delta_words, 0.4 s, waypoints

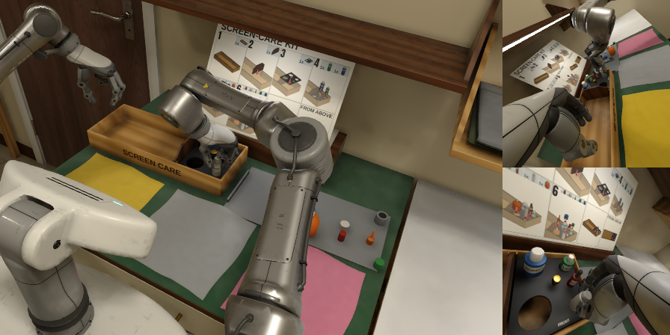R -29 713 840, -2 100 3, 93 1 38, 16, tips 15 32 134, 26 65 136, 6 63 135, -12 47 60. L -349 610 948, 0 100 -1, -99 0 -12, 35, tips 14 -25 134, 25 -76 135, 7 -76 135, -11 -43 71. Base. Camera 800, 6 65 76, 100 -9 0

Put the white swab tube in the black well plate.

R down 5 close 14t500499500i500499500m500499500r500499500 L right 0 open 1t500500500i500500500m500500500r500500500 B500500500
